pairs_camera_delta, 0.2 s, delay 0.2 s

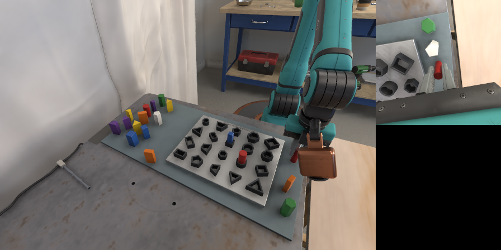R 336 86 582, 6 75 66, 89 26 -38, 17. Camera 1244, -6 -75 -65

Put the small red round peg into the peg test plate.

position x=-5 y=-37 z=-31 grip=-17
